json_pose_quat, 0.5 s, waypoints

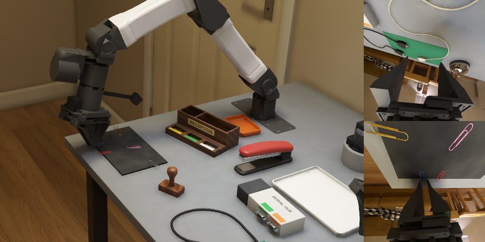R 527 -344 17, 28 6 -96, -25 97 -1, 14. L 331 323 115, 47 -21 -86, 10 98 -19, 75. Camera 1022 785 730, -48 -74 -47, -85 53 4
{"right": {"position": [0.527, -0.344, 0.017], "rotation": [0.146, -0.125, 0.981, 0.013], "gripper": 0.014}, "left": {"position": [0.331, 0.323, 0.115], "rotation": [0.246, 0.027, 0.963, -0.103], "gripper": 0.075}}

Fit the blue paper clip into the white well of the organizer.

{"right": {"position": [0.526, -0.344, 0.014], "rotation": [0.151, -0.123, 0.981, 0.014], "gripper": 0.015}}
